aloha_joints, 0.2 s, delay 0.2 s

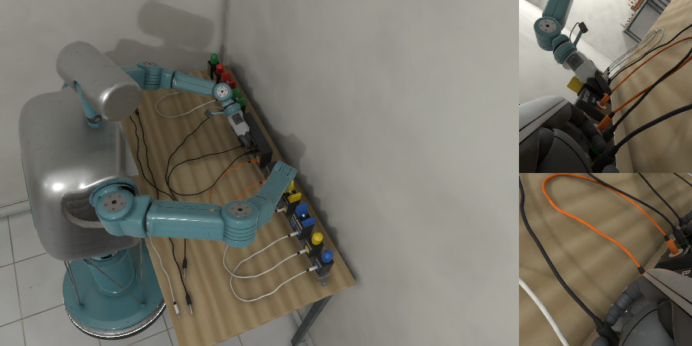R joints 105 33 -114 77 106 -53 -60, 593 -207 50, 22 -36 -91, -3 93 -38, 8, tips 18 31 106, 18 64 108, 6 45 65. L joints 69 32 -67 73 113 -47 -74, 594 66 51, 22 -36 -91, -5 93 -37, 9, tips 18 -30 106, 18 -63 108, 6 -44 65. Torso joints 247. Base. Camera 78 -848 1295, 33 50 -80, 90 -41 11
[1.209, 0.557, -1.161, 1.276, 1.976, -0.821, -1.293, 0.09, 0.018, -0.030, 0.106, 0.018, -0.063, 0.108, 0.006, -0.044, 0.065, 1.841, 0.581, -1.988, 1.345, 1.853, -0.933, -1.043, 0.09, 0.018, 0.031, 0.106, 0.018, 0.064, 0.108, 0.006, 0.045, 0.065, 0.247, 0.000, 0.000, 0.000]

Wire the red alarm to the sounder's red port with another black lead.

[1.232, 0.678, -1.178, 1.477, 1.919, -0.772, -1.118, 0.13, 0.018, -0.028, 0.106, 0.017, -0.066, 0.108, 0.006, -0.044, 0.074, 1.922, 0.648, -2.003, 1.510, 1.797, -0.933, -0.887, 0.13, 0.018, 0.028, 0.107, 0.018, 0.067, 0.108, 0.006, 0.044, 0.074, 0.247, 0.000, 0.000, 0.000]
